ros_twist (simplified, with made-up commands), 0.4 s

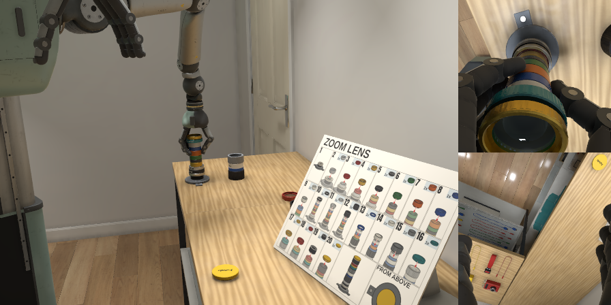R 515 44 1348, 0 0 -100, 0 100 0, 126, tips 0 -75 145, 23 74 147, 0 74 147, -23 74 147. L -125 683 965, -2 -1 -100, 75 66 -2, 37, tips 0 22 143, 23 -18 144, 0 -32 147, -23 -21 145. Base. Camera 1231 -270 1363, -75 61 -24, 64 77 -5

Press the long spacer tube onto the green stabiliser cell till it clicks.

right_twist: {linear: {x: 0.000, y: 0.000, z: 0.000}, angular: {x: 0.00, y: 0.00, z: 0.00}}
right_gripper: {position: 0.126}
right_thumb: {thumb_x: 0.000, thumb_y: 0.000, thumb_z: 0.000}
right_index: {index_x: 0.000, index_y: 0.000, index_z: 0.000}
right_middle: {middle_x: 0.000, middle_y: 0.000, middle_z: 0.000}
right_ring: {ring_x: 0.000, ring_y: 0.000, ring_z: 0.000}
left_twist: {linear: {x: -0.002, y: 0.001, z: 0.010}, angular: {x: -0.01, y: -0.01, z: 0.00}}
left_gripper: {position: 0.022}
left_thumb: {thumb_x: 0.000, thumb_y: 0.000, thumb_z: 0.000}
left_index: {index_x: 0.000, index_y: 0.000, index_z: 0.000}
left_middle: {middle_x: 0.000, middle_y: 0.000, middle_z: 0.000}
left_ring: {ring_x: 0.000, ring_y: 0.000, ring_z: 0.000}
cmd_vel: {linear: {x: 0.000, y: 0.000}, angular: {z: 0.000}}
